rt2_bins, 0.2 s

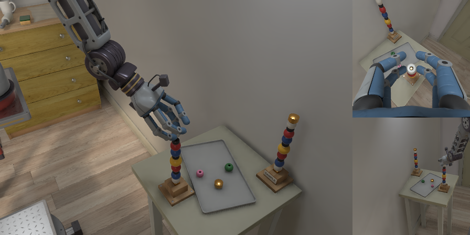R 609 -476 271, 48 -54 -69, -75 -66 0, 19, tips 18 -18 146, 18 17 146, -18 19 147, -18 -18 147. Camera 297 -957 761, 42 66 -62, 84 -54 0

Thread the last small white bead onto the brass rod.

0 128 128 121 128 128 128 199 128 124 128 128 132 128 128 132 128 128 123 128
